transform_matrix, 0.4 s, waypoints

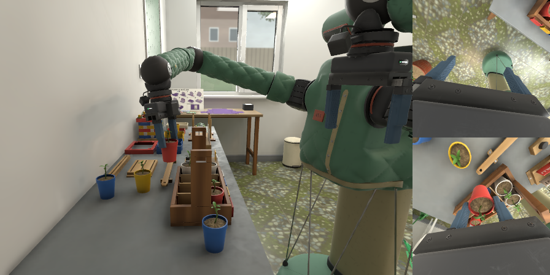R 741 -1 166, -13 12 -98, -70 -71 0, 53. L 472 399 269, 0 0 -100, 0 -100 0, 110. Base. Camera 850 718 351, -29 -93 -23, -95 30 1
right matrix: 0.701 -0.702 -0.126 0.741 -0.692 -0.712 0.119 -0.001 -0.173 0.004 -0.985 0.166; gripper: 0.053
left matrix: 1.000 0.001 -0.002 0.472 0.001 -1.000 0.001 0.399 -0.002 -0.001 -1.000 0.269; gripper: 0.110
base: 0.000 0.000 0.000

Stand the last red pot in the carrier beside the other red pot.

right matrix: 0.527 -0.844 -0.097 0.723 -0.832 -0.536 0.145 0.145 -0.174 0.004 -0.985 0.147; gripper: 0.050
left matrix: 1.000 0.001 -0.002 0.472 0.001 -1.000 0.000 0.399 -0.002 0.000 -1.000 0.269
